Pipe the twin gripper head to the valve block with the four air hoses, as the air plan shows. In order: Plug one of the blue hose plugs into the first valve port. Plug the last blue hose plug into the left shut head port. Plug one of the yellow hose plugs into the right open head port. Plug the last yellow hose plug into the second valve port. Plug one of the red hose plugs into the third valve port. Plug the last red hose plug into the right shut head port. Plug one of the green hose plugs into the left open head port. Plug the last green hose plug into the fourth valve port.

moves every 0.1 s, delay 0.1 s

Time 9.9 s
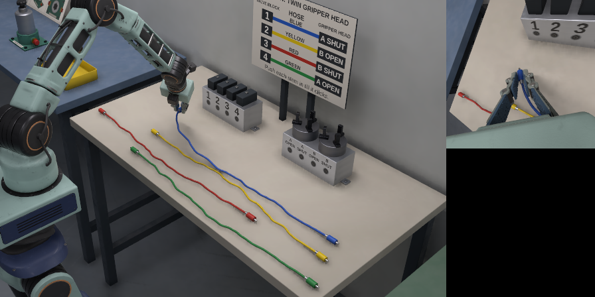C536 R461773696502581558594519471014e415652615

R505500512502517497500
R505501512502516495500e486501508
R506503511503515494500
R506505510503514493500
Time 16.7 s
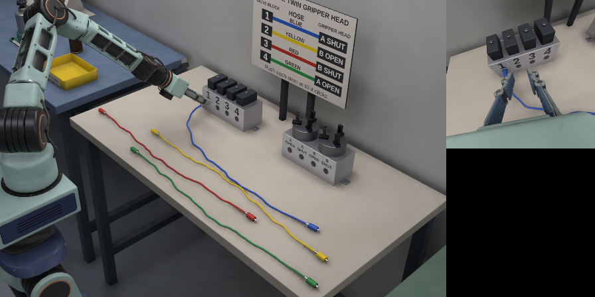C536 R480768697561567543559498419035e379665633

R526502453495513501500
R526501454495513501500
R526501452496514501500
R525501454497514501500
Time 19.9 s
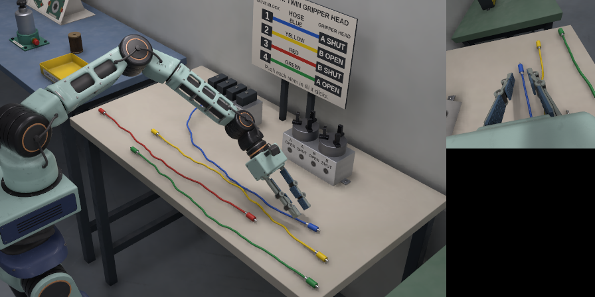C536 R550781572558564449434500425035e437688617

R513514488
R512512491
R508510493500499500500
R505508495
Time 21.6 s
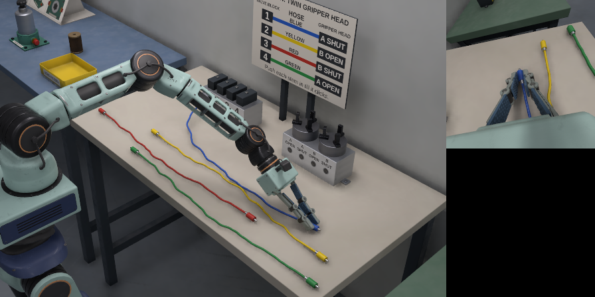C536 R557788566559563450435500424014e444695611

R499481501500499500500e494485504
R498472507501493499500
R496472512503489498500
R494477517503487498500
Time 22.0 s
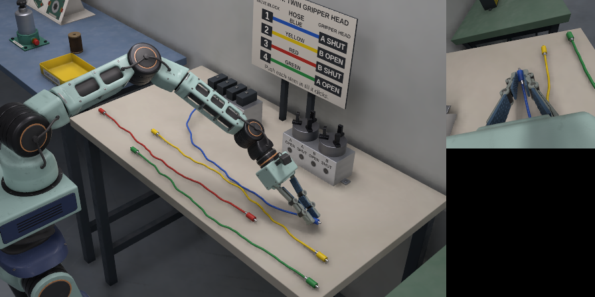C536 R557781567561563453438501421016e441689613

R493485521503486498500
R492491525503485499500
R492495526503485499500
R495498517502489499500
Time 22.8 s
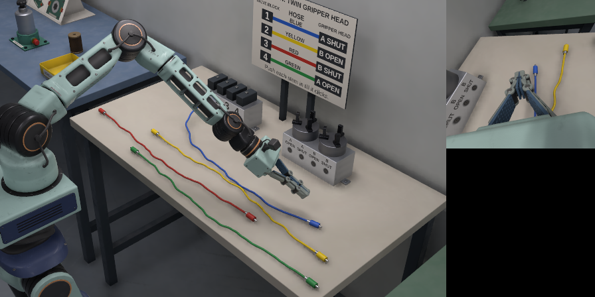C536 R552773580575563478465509407000e433675616

R497500494498507501500
R496500493497510502500
R496500492496512502500
R495500492496512502500
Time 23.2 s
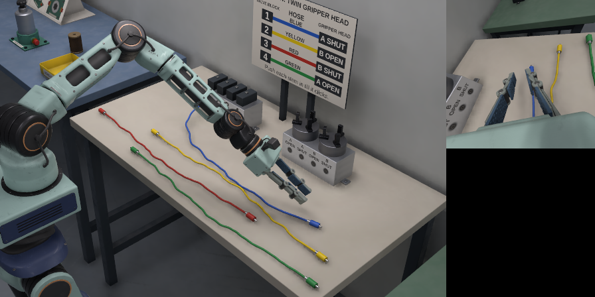C536 R551773578571563470457506410034e433677617

R495500492496511502500
R497500494497508501500
R499500497
R500500499500501500500
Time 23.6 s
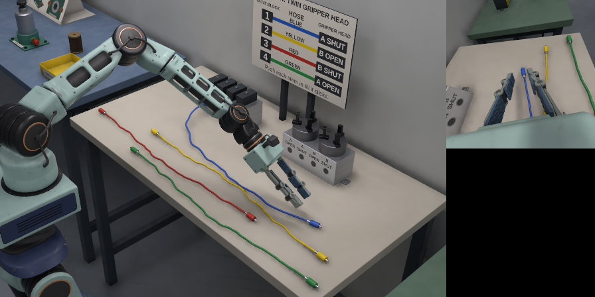C536 R549773575564563456443500418036e433680618

hold
hold
R502504499
R506511496
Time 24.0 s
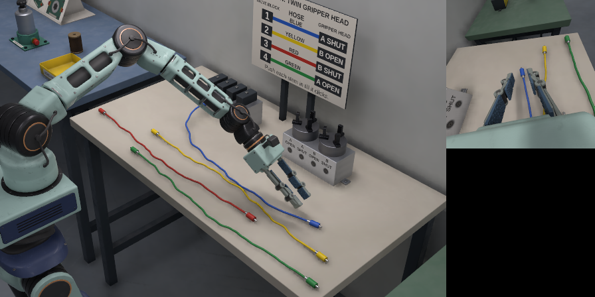C536 R549773575563563456443500418036e433680618

R511518492
R513523490500500500491
R513523490
R512522492
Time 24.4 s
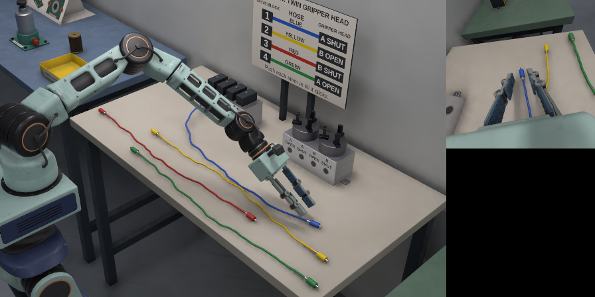C536 R553780572563563455442500418035e438686616

R509517494
R506513495
R504507498
hold
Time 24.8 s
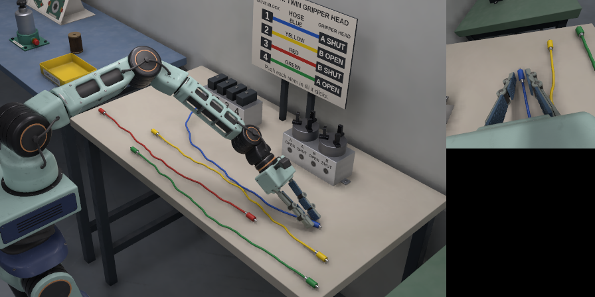C536 R558788569563563455442500418027e442694613

hold
R501502499500500501473
hold
hold
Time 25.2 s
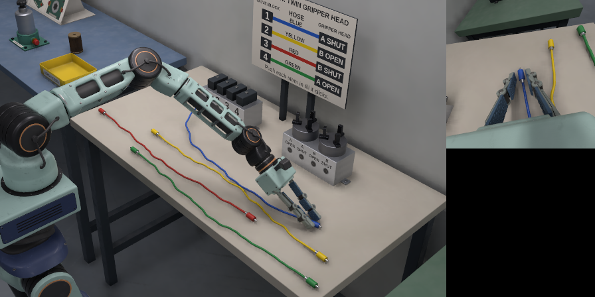C536 R558788569563563456443500418026e442694612

R499502498
hold
hold
hold
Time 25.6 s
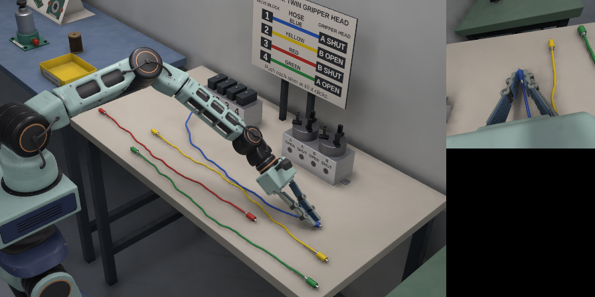C536 R558788569563563456443500418014e443694612

hold
R499491500500499500500
R499479501500498500500
R498471508502493499500
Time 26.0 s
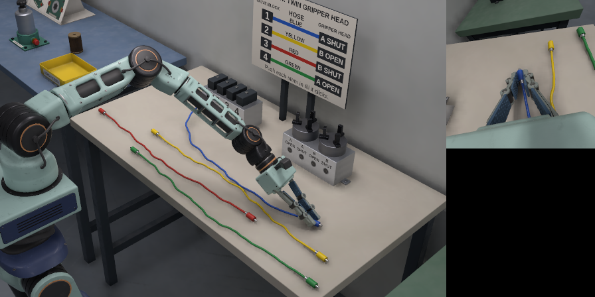C536 R558786569564563457444500417014e442693612

R495471513503489498500
R492477519504486498500
R492485523504486499500
R491492526503485499500
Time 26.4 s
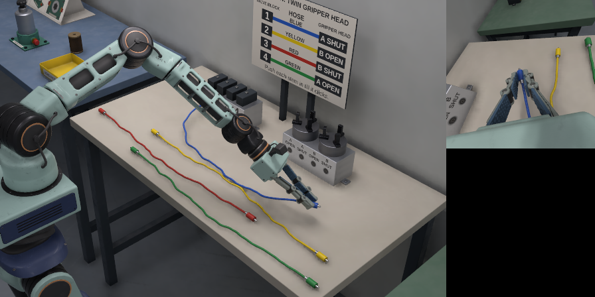C536 R555775575572563471459506409014e437680614

R490496527503484499500
R489498528503483500500e494486499
R489500528502483500500e497486496
R490501527501483500500e499489496
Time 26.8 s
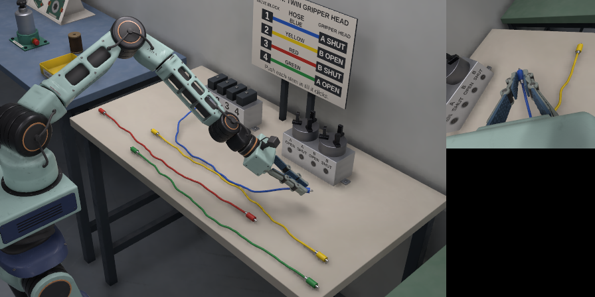C536 R551773587577563492482510402014e433673615

R490500528501482501500e500491496
R489501527500481501500e501492495
R489501526499481500500
R490500526499481500500
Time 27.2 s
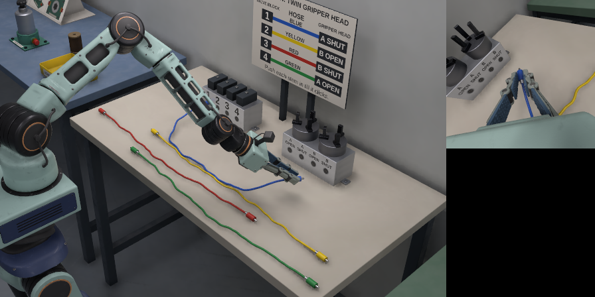C536 R546773600576563514510510401014e432669614

R490500526499481500500
R491501525498481499500
R492503525497481499500
R494504526497480499500
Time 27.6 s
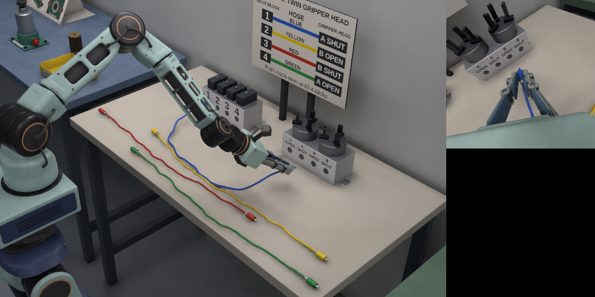C536 R542773611570563533537506407014e433668613

R498506525497481499500
R507512523498483498500
R514516523498485498500
R516513518499491499500
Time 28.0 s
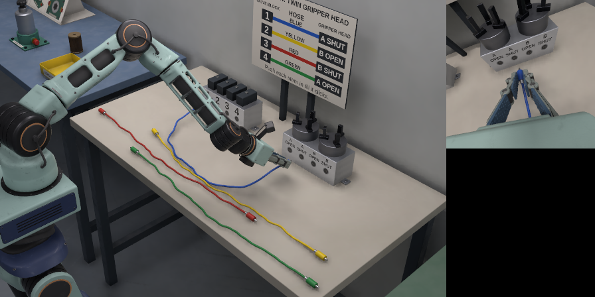C536 R543777622561563548561501421014e437673611

R514506513
R509502507
hold
hold
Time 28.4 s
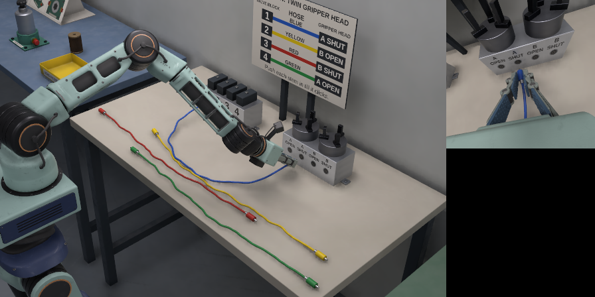C536 R548780627558564551565500424014e442680609

hold
R503499503
R506498506
R508499507
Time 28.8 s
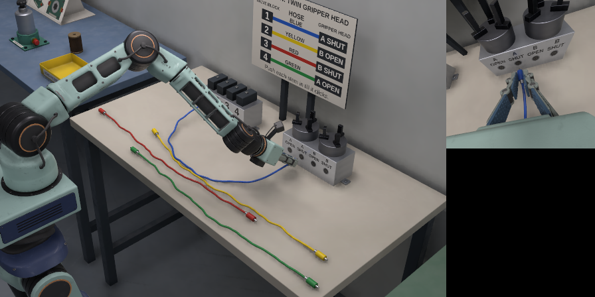C536 R548780628558563551565500424014e442680609

R508499507
R506499506
R505499505
R505499505
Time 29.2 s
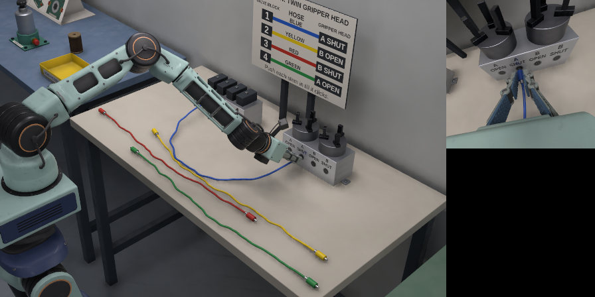C536 R551779630558564551565500424014e442681609

R506499506
R507499507
R508499507
R509499508
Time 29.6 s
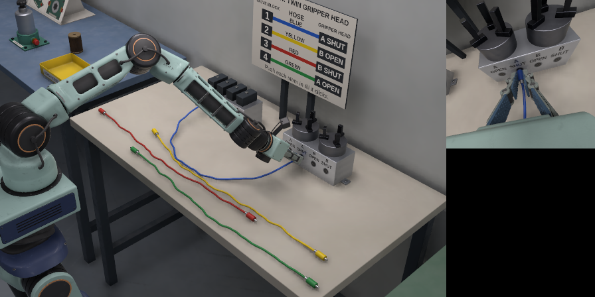C536 R552779631558565550565500424014e443682608

R510499509
hold
hold
hold
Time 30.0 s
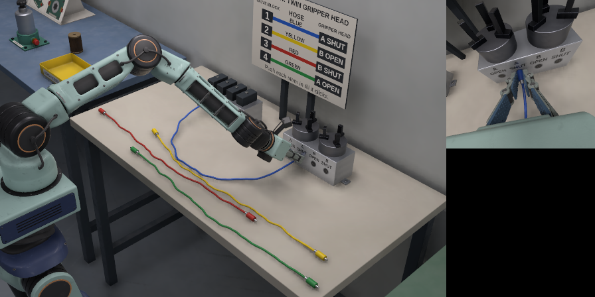C536 R553780632557565550565500424014e444682608

R504498504
R502499502
R500499501
R499499500
hold
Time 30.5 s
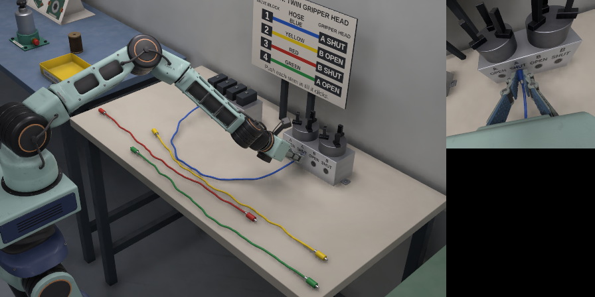C536 R553780632558564550565500424014e443682608

hold
R499499500500500500521
hold
hold
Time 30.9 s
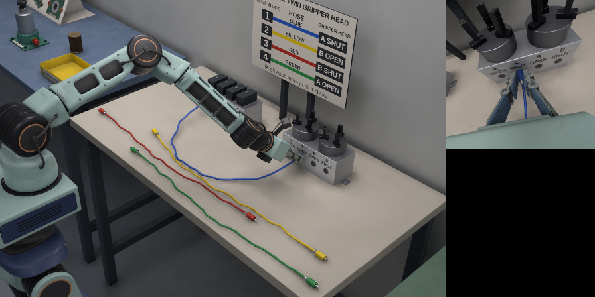C536 R553779632558564550565500424017e443682609

hold
hold
hold
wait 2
R495491495
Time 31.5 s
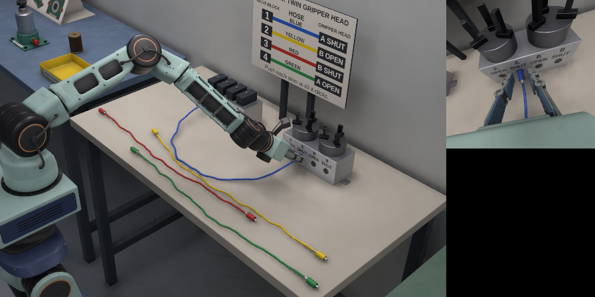C536 R553779632558564550565500424035e443682609

R489482488500501500500
R486477479500505500500
R487479472499510502500
R491484469498515503500
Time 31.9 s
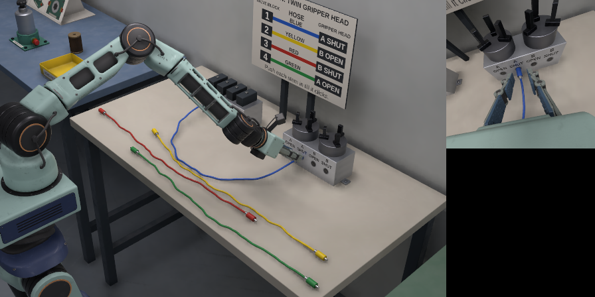C536 R548772625561564547561500421035e440675609

R496491470498517503500
R499497470498518503500
R501500469498518503500
R502500470498518503500
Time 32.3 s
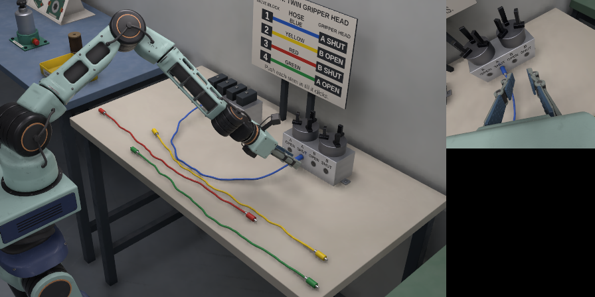C536 R546769611568568529539500408035e434666610

R502501469499518502500
R502501469499518502500
R502502470499518502500
R502501471500518501500
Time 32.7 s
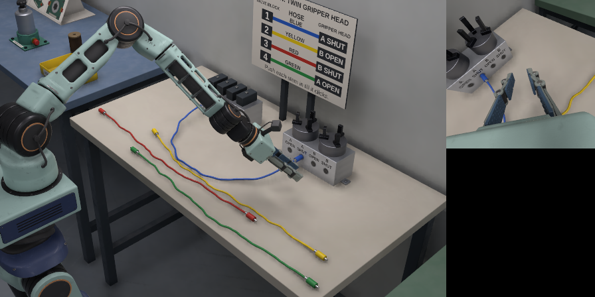C536 R548769598570570509513500401035e433664610

R501501470500518500500
R501501470499518500500
R501502469499518500500
R501501470500518499500
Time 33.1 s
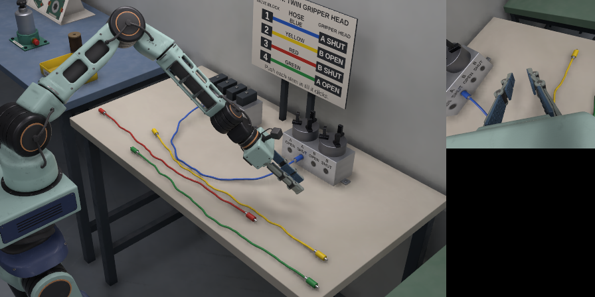C536 R548770585570571490485500401035e434663608

R501501470500518498500
R501501471499517498500
R501501470498517498500
R502501470498518498500
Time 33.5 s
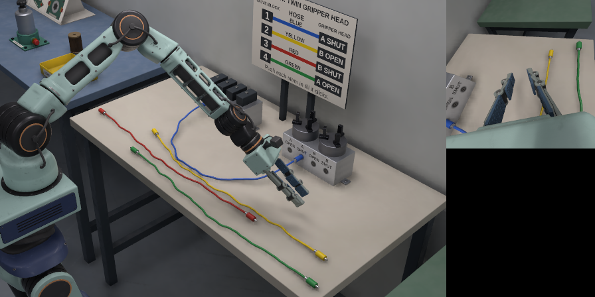C536 R549770571566569471460500408035e437665607

R501502470498518498500
R501503470498518497500
R502504470498518497500
R503510470498517497500
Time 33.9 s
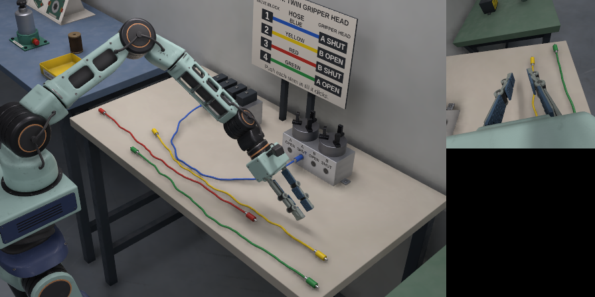C536 R549771558558566452436500423035e441669605

R504515472498514498500
R505518480498508499500
R505517489499503499500
R502511495
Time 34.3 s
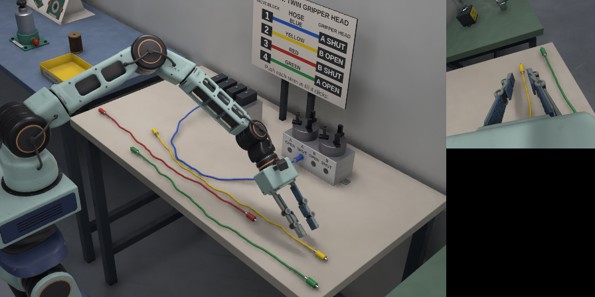C536 R551778548550563441424500435035e447679602

hold
hold
hold
hold
R506506494
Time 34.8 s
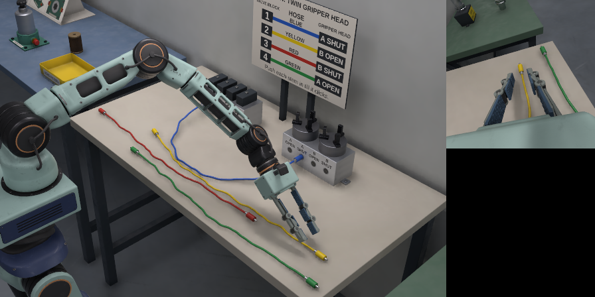C536 R551779547550563441424500435035e448682602

R511512487500500500491
R513517483
R514516484
R510514487
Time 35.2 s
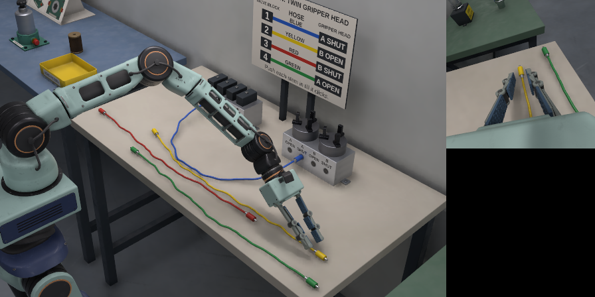C536 R555784542550563441424500435026e452687598

R506511492
R503505497
hold
hold
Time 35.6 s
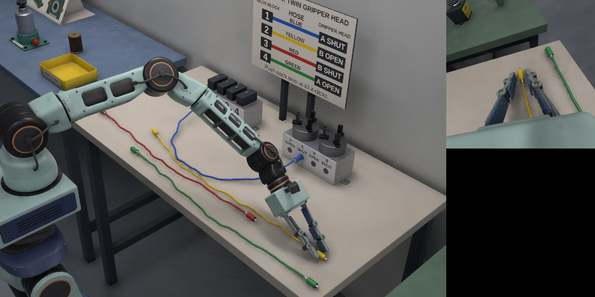C536 R558788539550563441424500435026e455691594

R500502499500500500474
hold
hold
hold
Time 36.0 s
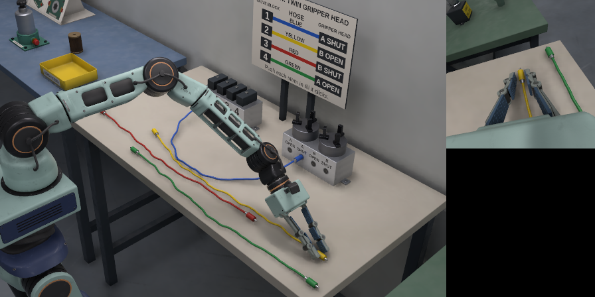C536 R559788539551563441424501435020e455691595

R499502499
hold
hold
hold
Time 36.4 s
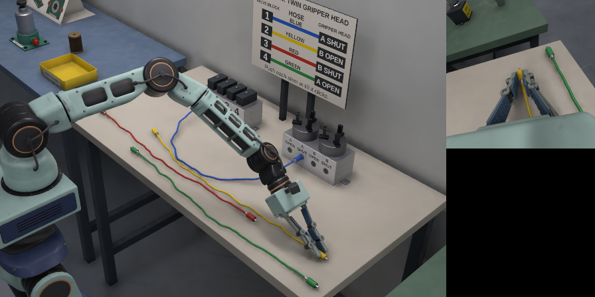C536 R559788539551563441424500435014e455691595

R499491500
R499479502501498501500
R499469509502493500500
R498469517504489500500
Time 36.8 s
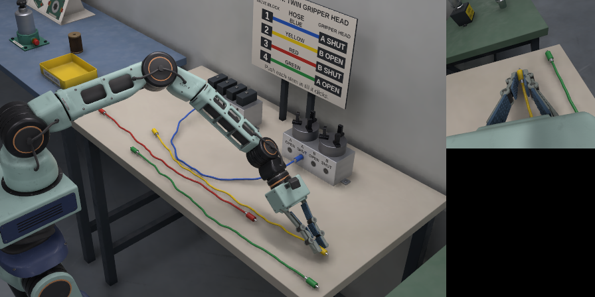C536 R559782539552563443426501433014e454687595

R497477524505487501500
R496486527505485501500
R496493530505484501500
R496497531504484501500
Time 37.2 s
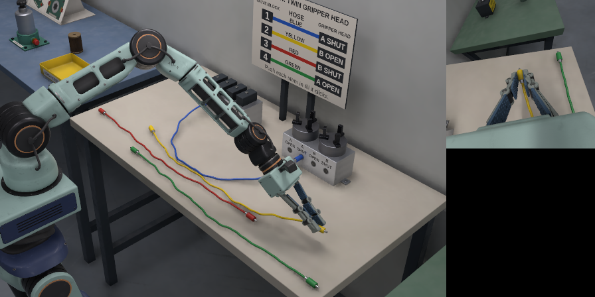C536 R557773550562567460442505419014e448673597

R496500531504484501500
R496500532503483501500
R495500532502483502500
R495500532502483502500
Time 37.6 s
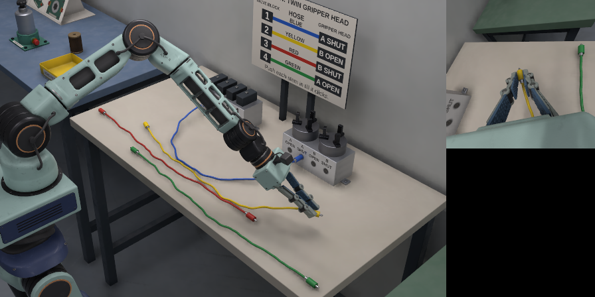C536 R555773564569570480464509407014e444668600

R495500532502482501500e496494501
R495500531501482500500e496497503
R496500531500481500500
R496500530499481499500
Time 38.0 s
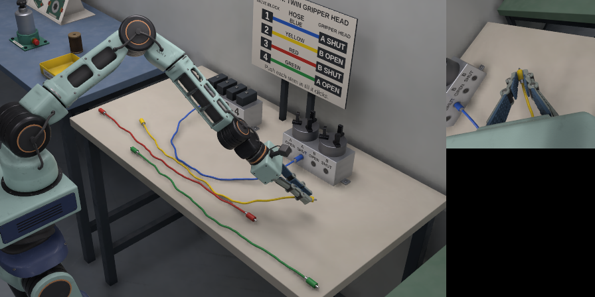C536 R553773578571570500490510401014e442666602

R495500530499481499500
R495500531499481498500
R495501530499481498500
R496501528499481497500
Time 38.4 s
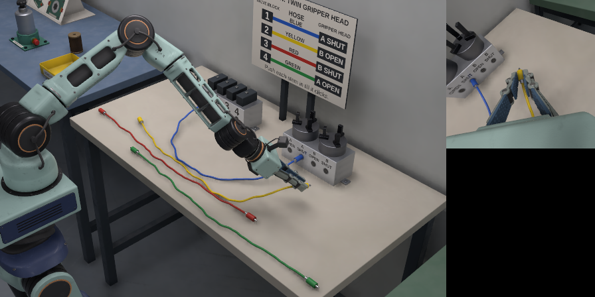C536 R551773592570569519519508402014e441667604

R497500529499481497500
R497501528499481496500
R499503528499481496500
R502506527499482496500
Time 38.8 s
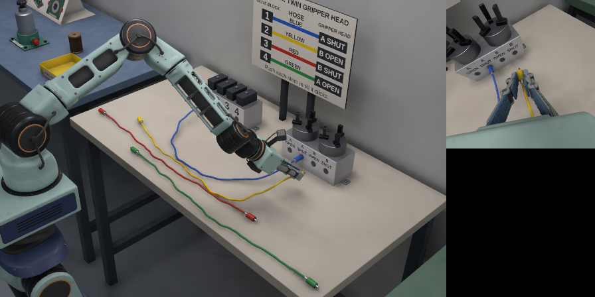C536 R549773604565566537546504411014e441670605

R509512527500484496500
R516517526500486497500
R517514520500492498500
R515507514
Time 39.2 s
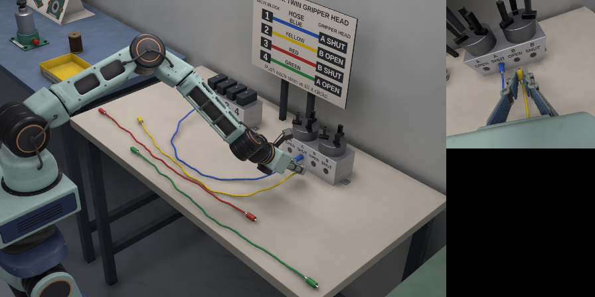C536 R554779616558563551565500424014e447679603

R508501507
hold
hold
hold
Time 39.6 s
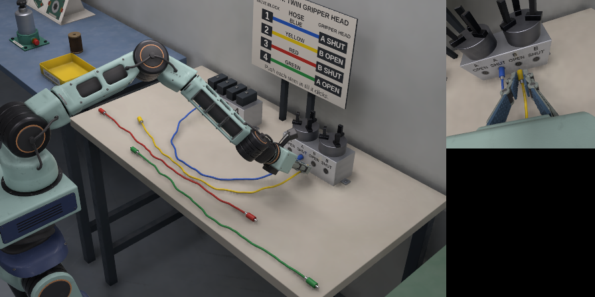C536 R557780618559563551566500425014e448683602

hold
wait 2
R503500502
R505499504
R506500504
